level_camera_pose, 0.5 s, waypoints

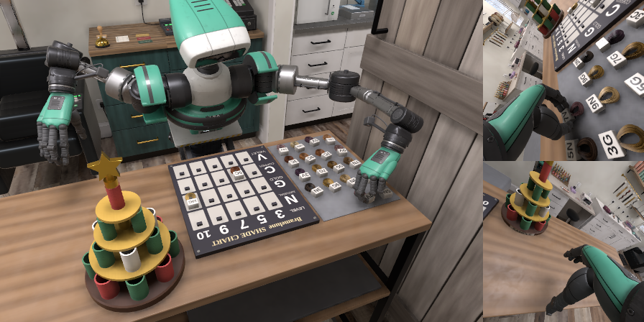R -437 479 708, 0 100 -1, -4 -1 -100, 96, tips 15 -12 123, 21 106 124, 4 106 125, -13 107 122, -28 104 102. L 351 619 678, 9 98 -15, 84 0 54, 26, tips 15 -26 125, 24 -67 125, 7 -66 126, -9 -40 65, -21 -39 59. Base. Camera 1503, 0 60 80, 100 0 0
R391620427500600499496499400096t500500500i500500500m500500500r500500500l500500500 L588655420509598485584500554026t500500500i500500500m500500500r500500500l500500500 B500500500

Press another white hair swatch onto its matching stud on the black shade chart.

L586650420509598485584500554009t500491498i500504500m499504498r500500495l501499496
